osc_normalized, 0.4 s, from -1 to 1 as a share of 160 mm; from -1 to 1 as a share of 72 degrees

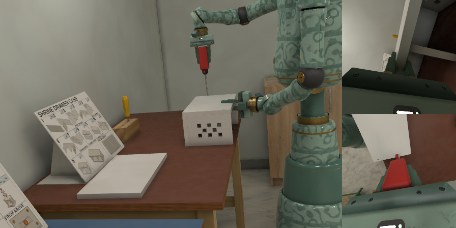R 449 -257 1123, -1 0 -100, 100 -7 -1, 42. L 362 -51 939, 94 -34 0, 0 0 -100, 17. Base. Camera 298 1729 1297, 17 -96 -21, -98 -15 -11

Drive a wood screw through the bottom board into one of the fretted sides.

[0.010, -0.016, 0.005, 0.000, 0.000, 0.000, 0.42, 0.000, 0.000, 0.000, 0.000, 0.000, 0.000, 1.00, 0.000, 0.000, 0.000]
